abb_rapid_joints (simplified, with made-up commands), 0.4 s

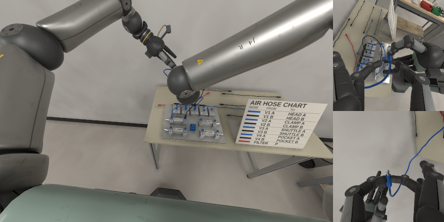R joints 129 5 -121 119 -75 -49 41, 634 -14 1266, 96 6 -26, -27 24 -93, 6, tips 0 -12 129, 23 77 145, 0 11 131, -23 77 146. L joints 108 25 -91 61 -71 52 154, 636 26 1294, -12 -74 -66, -97 -7 25, 29, tips 0 24 145, 23 -102 129, 0 -23 147, -23 -103 129. Torso joints 830. Base. Head 6 49. Camera 133 9 1553, 65 7 -76, 10 -99 0
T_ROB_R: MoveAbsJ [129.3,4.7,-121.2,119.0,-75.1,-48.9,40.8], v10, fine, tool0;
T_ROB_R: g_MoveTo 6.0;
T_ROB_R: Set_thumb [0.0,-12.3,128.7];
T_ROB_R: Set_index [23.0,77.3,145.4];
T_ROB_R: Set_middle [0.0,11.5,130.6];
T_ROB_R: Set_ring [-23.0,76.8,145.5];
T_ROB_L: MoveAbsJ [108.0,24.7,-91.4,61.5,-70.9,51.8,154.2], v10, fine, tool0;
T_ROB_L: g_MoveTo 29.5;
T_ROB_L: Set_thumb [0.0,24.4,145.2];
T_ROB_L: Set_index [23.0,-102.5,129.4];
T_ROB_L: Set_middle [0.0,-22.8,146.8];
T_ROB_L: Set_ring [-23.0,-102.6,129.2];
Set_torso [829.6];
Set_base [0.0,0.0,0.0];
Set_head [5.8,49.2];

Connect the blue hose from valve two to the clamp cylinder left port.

T_ROB_R: MoveAbsJ [129.3,4.7,-121.3,118.9,-75.0,-48.9,40.7], v10, fine, tool0;
T_ROB_R: g_MoveTo 0.0;
T_ROB_R: Set_thumb [0.0,-5.1,124.5];
T_ROB_R: Set_index [23.0,76.8,145.7];
T_ROB_R: Set_middle [0.0,-0.3,123.6];
T_ROB_R: Set_ring [-23.0,76.4,145.5];
T_ROB_L: MoveAbsJ [108.0,24.6,-91.5,61.3,-70.9,51.9,154.1], v10, fine, tool0;
T_ROB_L: g_MoveTo 29.2;
T_ROB_L: Set_thumb [0.0,24.5,145.1];
T_ROB_L: Set_index [23.0,-102.4,129.5];
T_ROB_L: Set_middle [0.0,-22.9,146.7];
T_ROB_L: Set_ring [-23.0,-102.8,129.4];
Set_base [-0.2,0.1,0.0];
Set_head [5.9,49.1];
